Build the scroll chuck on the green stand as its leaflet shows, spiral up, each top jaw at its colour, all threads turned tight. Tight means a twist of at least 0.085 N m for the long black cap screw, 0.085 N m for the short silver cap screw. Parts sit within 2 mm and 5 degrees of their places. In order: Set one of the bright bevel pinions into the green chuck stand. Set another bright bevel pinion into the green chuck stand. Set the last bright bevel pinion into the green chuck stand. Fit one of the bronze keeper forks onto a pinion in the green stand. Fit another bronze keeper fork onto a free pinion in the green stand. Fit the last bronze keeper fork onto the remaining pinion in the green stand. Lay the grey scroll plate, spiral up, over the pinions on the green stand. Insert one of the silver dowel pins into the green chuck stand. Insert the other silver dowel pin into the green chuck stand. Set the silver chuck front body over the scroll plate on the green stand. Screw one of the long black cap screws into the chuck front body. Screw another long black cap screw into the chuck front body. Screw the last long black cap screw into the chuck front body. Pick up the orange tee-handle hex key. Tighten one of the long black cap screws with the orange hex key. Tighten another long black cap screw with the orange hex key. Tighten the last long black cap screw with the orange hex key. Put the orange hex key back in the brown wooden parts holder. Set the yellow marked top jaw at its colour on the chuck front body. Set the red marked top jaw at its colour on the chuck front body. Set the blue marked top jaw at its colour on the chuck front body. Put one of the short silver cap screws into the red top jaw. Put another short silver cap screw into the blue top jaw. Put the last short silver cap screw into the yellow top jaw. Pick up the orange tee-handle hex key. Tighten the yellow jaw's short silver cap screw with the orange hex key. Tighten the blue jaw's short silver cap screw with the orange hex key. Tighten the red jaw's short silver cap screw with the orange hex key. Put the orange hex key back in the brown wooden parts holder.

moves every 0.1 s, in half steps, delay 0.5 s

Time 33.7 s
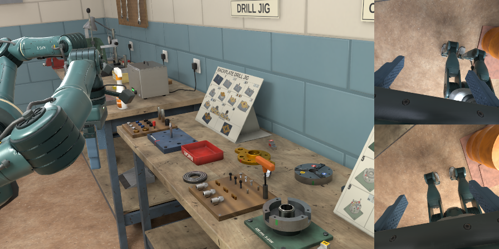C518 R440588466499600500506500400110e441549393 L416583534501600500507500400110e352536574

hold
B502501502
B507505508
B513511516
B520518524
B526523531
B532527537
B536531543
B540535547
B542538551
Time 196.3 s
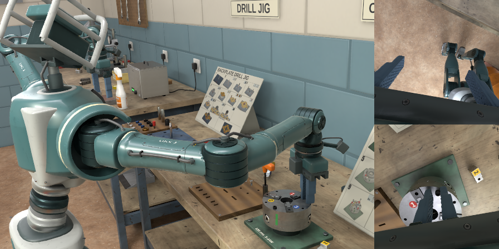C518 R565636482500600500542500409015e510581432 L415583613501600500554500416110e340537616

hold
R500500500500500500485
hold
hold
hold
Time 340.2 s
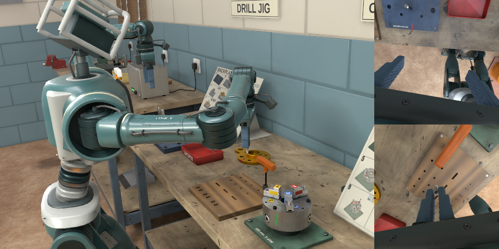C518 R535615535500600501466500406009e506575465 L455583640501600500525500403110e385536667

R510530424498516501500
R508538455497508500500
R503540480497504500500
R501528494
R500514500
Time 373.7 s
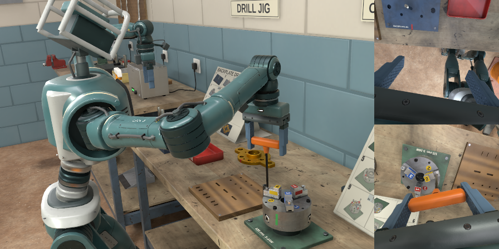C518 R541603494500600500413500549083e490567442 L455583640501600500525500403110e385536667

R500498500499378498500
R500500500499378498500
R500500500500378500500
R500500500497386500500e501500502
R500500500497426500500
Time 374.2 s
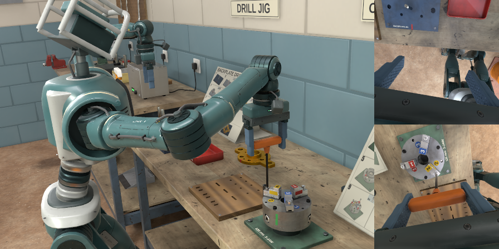C518 R541604494500600501416500445083e491568442 L455583640501600500525500403110e385536667

hold
hold
hold
R500500500500500500500
R498502501
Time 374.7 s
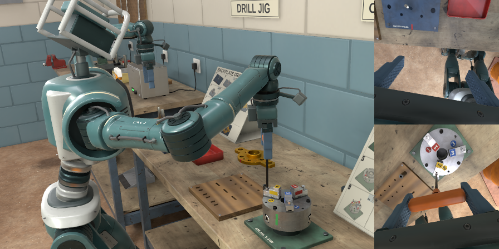C518 R541604494500600500505500400083e491569442 L455583640501600500525500403110e385536667

R498508501
R500510500
R500508500
hold
hold
R500502500501546502500
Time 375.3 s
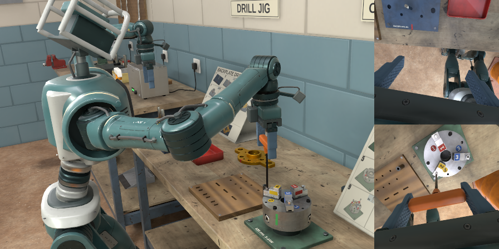C518 R541604494500600500510500401083e491569442 L455583640501600500525500403110e385536667

R500502500503594500500
R500502500503618500500e500496500
R500502500501620502500
R501502502501622502500
R500500500501622502500
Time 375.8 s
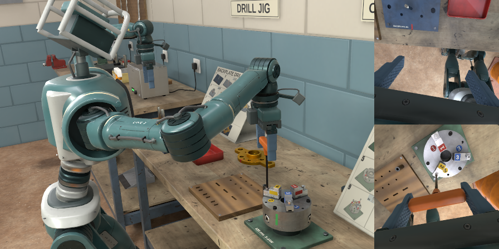C518 R541605494500600500499500400083e491569442 L455583640501600500525500403110e385536667

R500500500502620499500e496492498
R500500500502620499500
R500500500500622500500
R502500499501620502500
R502500499501620502500
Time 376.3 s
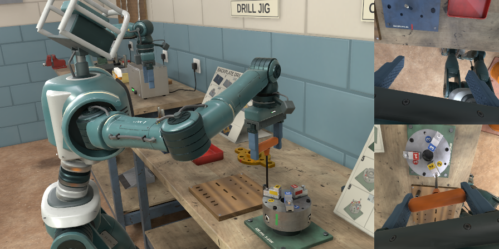C518 R541605494500600500412500453083e491569442 L455583640501600500525500403110e385536667

R500500500500620500500e496492498
R500500500500622500500
R500500500500620500500
R500500500500622500500
R500500500500620500500
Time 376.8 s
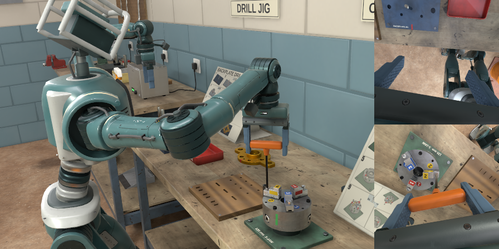C518 R541605494500600500417499555083e491568442 L455583640501600500525500403110e385536667

R499500498500620500500
R499500498501622502500e496490498
R499500498501622502500
R500500500501620502500
R500500500501620502500
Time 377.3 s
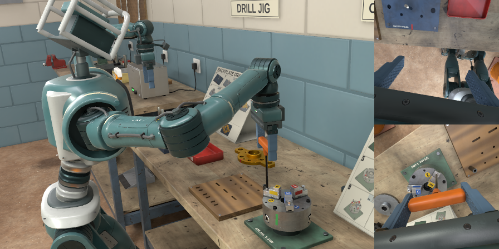C518 R541605494500600500510500600083e490567442 L455583640501600500525500403110e385536667

R500500500501622502500
R500500500501620502500
R500500500501614502500
R500500500501574502500
R498500501500532500500
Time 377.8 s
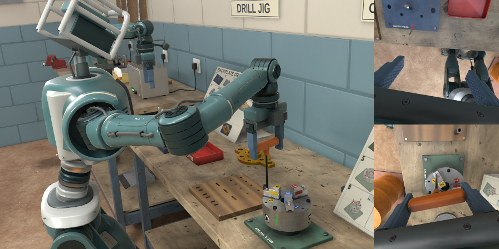C518 R541605494500600500592500538083e490566441 L455583640501600500525500403110e385536667

hold
hold
R500500500501490502500
R500498500501482502500e496492498
R500488500500484500500
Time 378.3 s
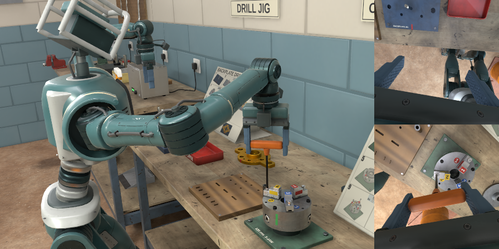C518 R541605494500600500594500465083e490566442 L455583640501600500525500403110e385536667

R500476500500488500500
R500462497500476500500
R503456493500454500500
R505468489500424500500
R507488485499402498500
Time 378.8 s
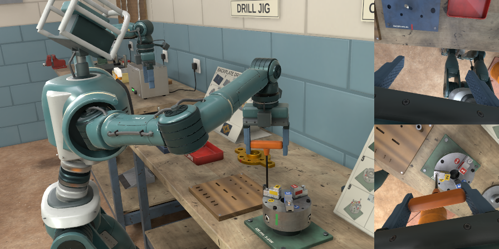C518 R541604494500600500596500473083e490564442 L455583640501600500525500403110e385536667

R507498483499392498500
R507500483497390500500
R506498484497388500500
R507498485499386498500e494498495
R507498483500388500500
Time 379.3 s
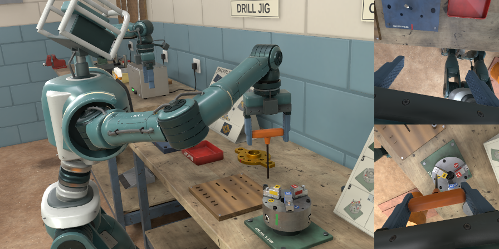C518 R542597492500600501597500524083e490563442 L455583640501600500525500403110e385536667

R507498483500388500500
R507498483499388498500
R507498483499388498500
R506498484499386498500
R507500485499386498500
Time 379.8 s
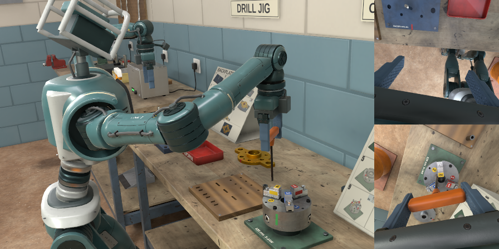C518 R544596488500600500533500594083e490564442 L455583640501600500525500403110e385536667

R508498484499388498500
R508498484498388501500e496496498
R507498483498388501500
R506498484499388498500
R506498484499388498500
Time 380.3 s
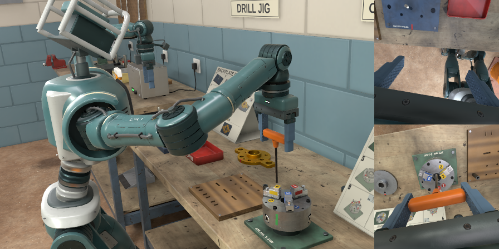C518 R546596483500600500438500578083e489566441 L455583640501600500525500403110e385536667

R507498483499386498500
R508498484498386501500
R508498484498388501500
R507498485499388498500e500496500
R506498484499390498500e495496496
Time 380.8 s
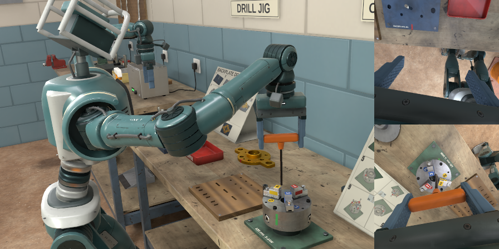C518 R548596479500600500401500490083e489566440 L455583640501600500525500403110e385536667

R506498484499396498500
R507502485500408500500
R505518489500432500500
R503534493499454498500
R500534497499476498500
